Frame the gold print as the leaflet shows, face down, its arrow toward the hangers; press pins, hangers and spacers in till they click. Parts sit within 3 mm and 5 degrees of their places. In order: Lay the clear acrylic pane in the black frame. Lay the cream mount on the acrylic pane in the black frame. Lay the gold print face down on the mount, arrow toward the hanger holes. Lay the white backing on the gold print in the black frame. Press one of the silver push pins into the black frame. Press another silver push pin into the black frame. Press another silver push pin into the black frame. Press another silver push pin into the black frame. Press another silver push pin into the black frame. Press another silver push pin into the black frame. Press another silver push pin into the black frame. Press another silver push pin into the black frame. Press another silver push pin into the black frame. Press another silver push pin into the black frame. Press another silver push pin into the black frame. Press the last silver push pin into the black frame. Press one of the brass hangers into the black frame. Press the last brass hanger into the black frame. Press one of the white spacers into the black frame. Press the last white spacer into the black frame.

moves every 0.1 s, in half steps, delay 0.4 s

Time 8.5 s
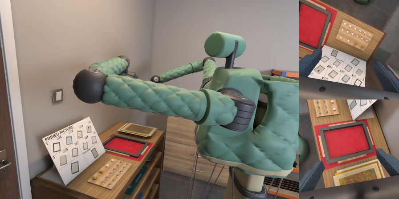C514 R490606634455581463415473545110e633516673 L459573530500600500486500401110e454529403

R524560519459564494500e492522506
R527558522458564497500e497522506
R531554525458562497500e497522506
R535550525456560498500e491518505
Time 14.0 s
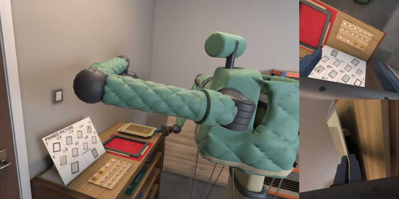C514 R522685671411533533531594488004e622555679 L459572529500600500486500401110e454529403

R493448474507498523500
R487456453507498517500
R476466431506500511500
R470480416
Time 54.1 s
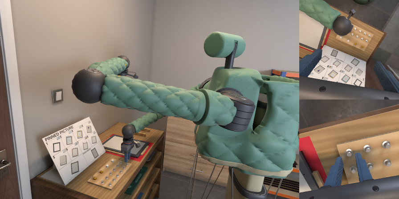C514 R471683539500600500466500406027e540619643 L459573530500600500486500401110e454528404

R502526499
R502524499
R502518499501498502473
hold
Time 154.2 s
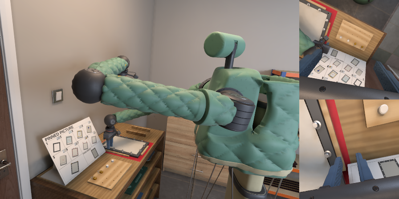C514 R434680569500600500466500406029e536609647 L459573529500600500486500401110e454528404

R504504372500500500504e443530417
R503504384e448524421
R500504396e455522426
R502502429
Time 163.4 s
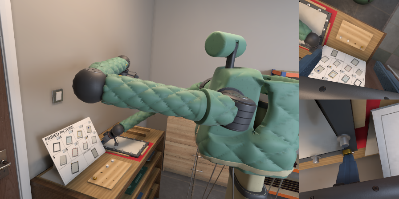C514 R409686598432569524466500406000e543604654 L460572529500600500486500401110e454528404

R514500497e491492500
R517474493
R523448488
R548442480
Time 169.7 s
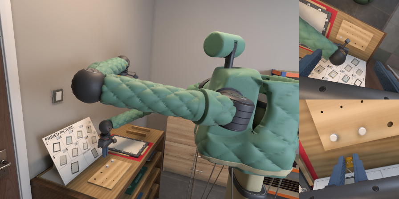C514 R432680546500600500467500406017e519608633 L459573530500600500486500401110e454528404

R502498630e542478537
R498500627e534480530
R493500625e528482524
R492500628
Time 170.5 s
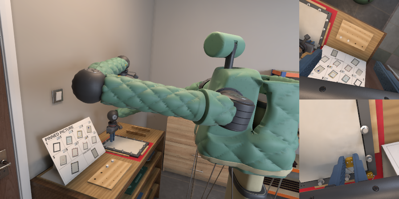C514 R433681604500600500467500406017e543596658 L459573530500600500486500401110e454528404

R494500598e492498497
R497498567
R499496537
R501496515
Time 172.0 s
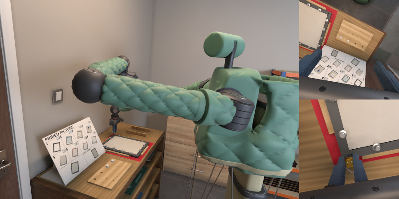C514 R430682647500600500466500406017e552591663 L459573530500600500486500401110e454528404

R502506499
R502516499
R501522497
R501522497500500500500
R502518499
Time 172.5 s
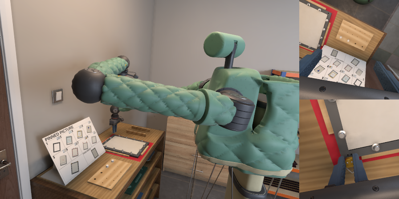C514 R430682647500600500467500406017e552591663 L459573530500600500486500401110e454528404

R502512499
R504504498
hold
hold
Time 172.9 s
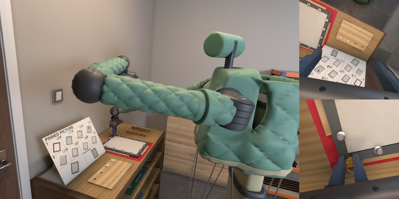C514 R430687646500600500467500406017e551593662 L459573530500600500486500401110e454528404

hold
R501498497500500500512
hold
hold
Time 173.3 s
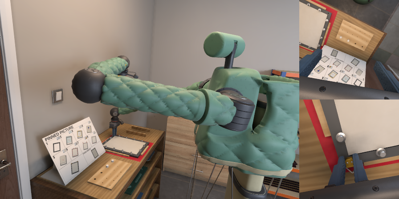C514 R430689647500600500467500406017e550594662 L459573530500600500486500401110e454528404

hold
R502492499
R500484500
R496478500
R495478498
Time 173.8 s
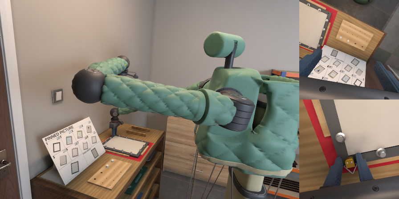C514 R430690647500600500467500406029e550595662 L459573530500600500486500401110e454528404

R497484499
R499490498
hold
R501496497500500500471
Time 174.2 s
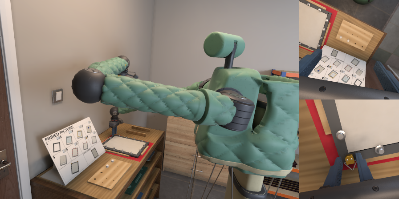C514 R429687647500600500467500406029e550594662 L459573530500600500486500401110e454528404

R502496499
hold
hold
hold
hold
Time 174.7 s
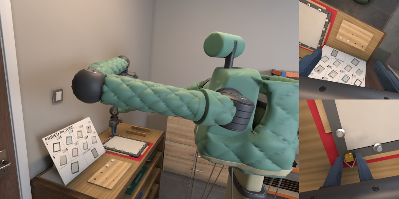C514 R428686647500600500467500406029e550593662 L459573530500600500486500401110e454528404

hold
R501502497
R501510497
R505518497
R508520498
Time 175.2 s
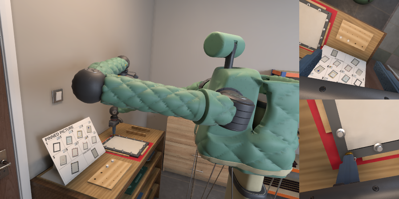C514 R428686647500600500467500406000e550593662 L459573530500600500486500401110e454528404

R508526498
R510530497e478516484
hold
R510532497
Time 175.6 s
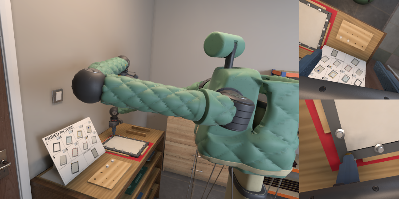C514 R428688647500600500467500406000e550594661 L459572529500600500486500401110e454528404

hold
hold
R510518497
R507502496
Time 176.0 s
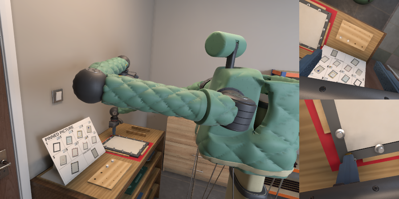C514 R428688647499600500466500406000e549594661 L459572529500600500486500401110e454528404

R506470495
R504440487
R506436454
R509454417
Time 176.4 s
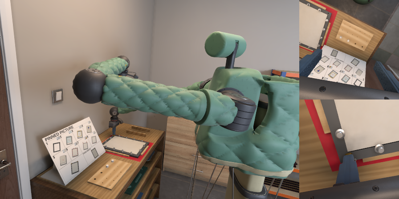C514 R428688647500600500466500406000e549594661 L459573530500600500486500401110e454529404

R509476392e468510483
R507490384e464514478
R506498382e462520475
R509500383e461522473
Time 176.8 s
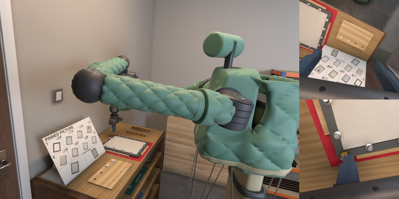C514 R429679641500600500467500406000e551591663 L459572530500600500486500401110e454528404

R510498380
R512494384
R514494380
R514498380500500500510
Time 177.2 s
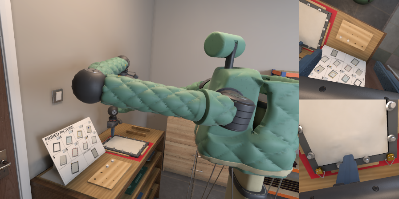C514 R431677616500600500467500406000e547592661 L459573529500600500486500401110e454528404

R519504380e454528459
R524510382500500500523e456528458
R531514382e459534456
R536516382499500498510e461538455
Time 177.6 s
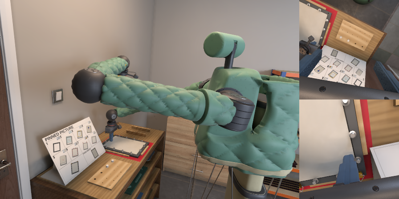C514 R433677590500600500467500406000e541597656 L459572530500600500486500401110e454528404

R534514392e463536454
R528512411500500500503e469532458
R521508437e477524469
R514504461
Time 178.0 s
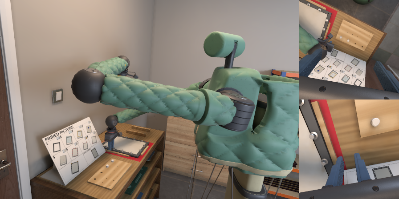C514 R439680564500600500466500406032e533603648 L459573529500600500486500401110e454528404

R507500483
R503498492
R503498496
hold
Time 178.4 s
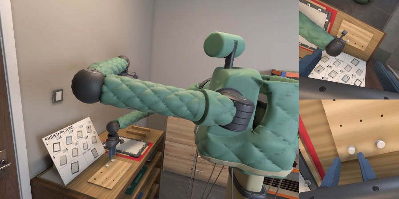C514 R444683547500600500466500406036e527609641 L459573529500600500486500401110e454528404

hold
hold
R503506496
R503514496
R502522499
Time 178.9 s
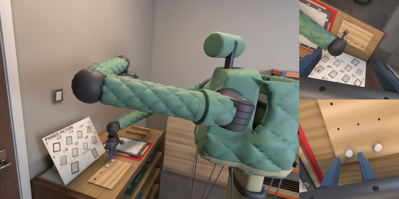C514 R444683545500600500467500406036e526609640 L459573530500600500486500401110e454528404

R502526499499502503500
R504524498
R502516499500500500464
R501508497
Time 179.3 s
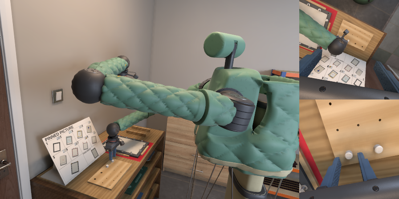C514 R445685545500600500467500406036e527610639 L459573529500600500486500401110e454528404

hold
hold
R502496499
hold
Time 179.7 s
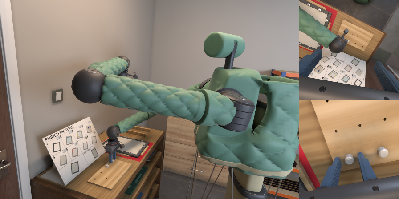C514 R445691545500600500466500406034e528613638 L459573530500600500486500401110e454528404

R502494499
R502482499
R504466500
R519450506e500478513
R538442516
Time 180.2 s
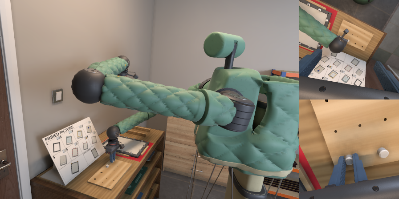C514 R445691545500600500466500406016e528613638 L459573530500600500486500401110e454528404

R571460537
R601490556
R615502565
R616504564e590472561
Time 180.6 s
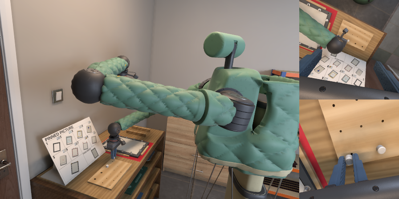C514 R447683547500600500466500406016e528610641 L459573530500600500486500401110e454528404

R606502557e582466554
R592502547
R564502532
R537500519
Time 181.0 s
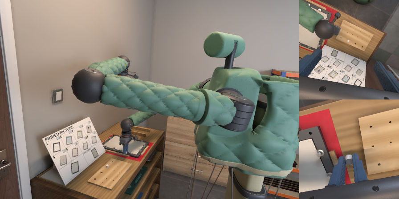C514 R469680559499600500466499406016e545605654 L459572530500600500486500401110e454528404

R518498509
R508498503
hold
hold
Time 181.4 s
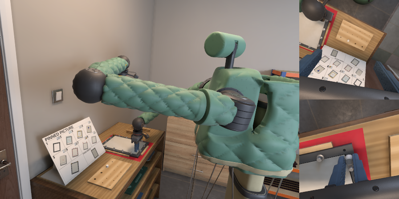C514 R486681569500600500466500406016e561598665 L459572529500600500486500401110e454528404

hold
hold
R504506498
R504518498
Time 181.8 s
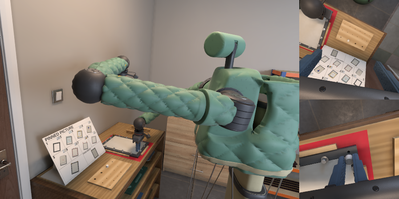C514 R487681570500600500466500406016e564597666 L459573530500600500486500401110e454529404

R504524498
R504524498
R504520498
R502514499
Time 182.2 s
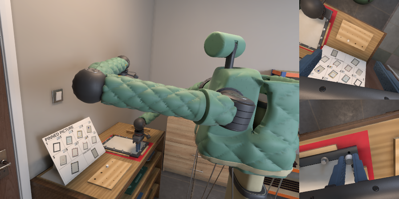C514 R488683570500600500466500406016e564598666 L459573530500600500486500401110e454528404

R501506497
hold
hold
R504504498
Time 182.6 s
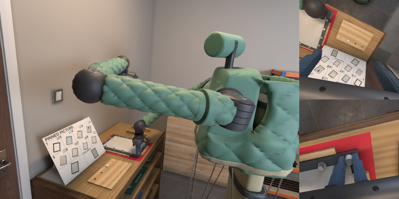C514 R488688570500600500466500406016e564600665 L459573530500600500486500401110e454528404

R505510497
R505514497
R506518499
R507518496
hold
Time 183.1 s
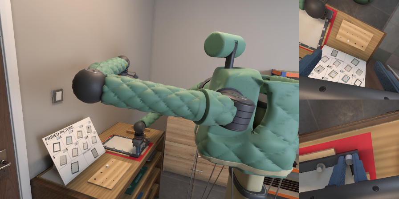C514 R488689570500600500466500406016e564601665 L459573530500600500486500401110e454528404

hold
R505506497
R504498498499500498515
R504494498
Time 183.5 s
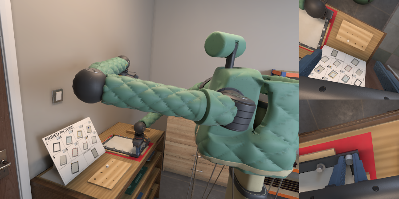C514 R488689570499600500466500406016e564601665 L459573529500600500486500401110e454529404

hold
hold
R503494496
R501482497
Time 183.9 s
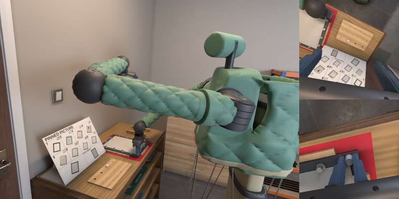C514 R488689570500600500466500406025e564601665 L459573530500600500486500401110e454529404

R497468495
R485454485e472490494
R466450470
R436468445
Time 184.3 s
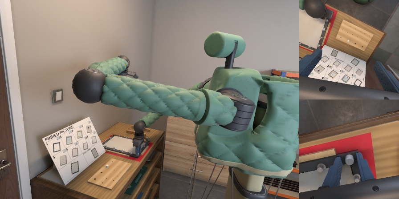C514 R488688570500600500466500406031e565601665 L459572529500600500486500401110e454528404

R414494425502500499503
R404506415
R399506413e391538419
R402506416e397530418
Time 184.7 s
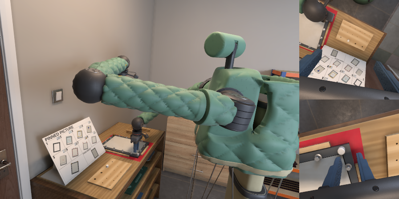C514 R482679566500600500466500406031e560599664 L459572530500600500486500401110e454529404

R404504415e403528413
R415504423e416524417
R422502432
R450502456
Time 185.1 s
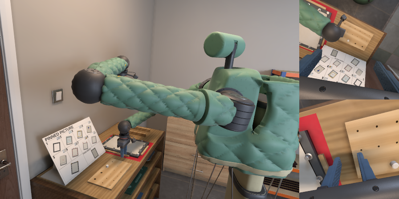C514 R460681547501600500466501406034e538608649 L459573529500600500486500401110e454528404

R470500473
R486498487
R496498493
hold
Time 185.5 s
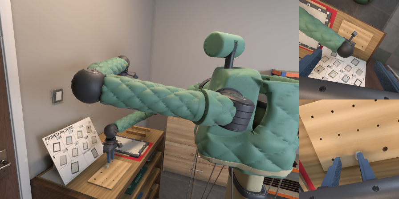C514 R442683532501600500466501406034e520612632 L459573529500600500486500401110e454528404

hold
hold
hold
hold
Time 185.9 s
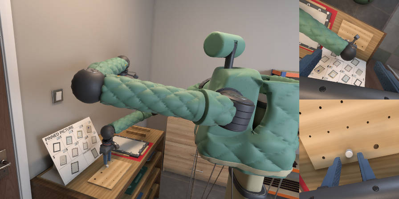C514 R439683529500600500466500406034e516613628 L459573530500600500486500401110e454528405

R502498499
hold
R502498499
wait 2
R502504499
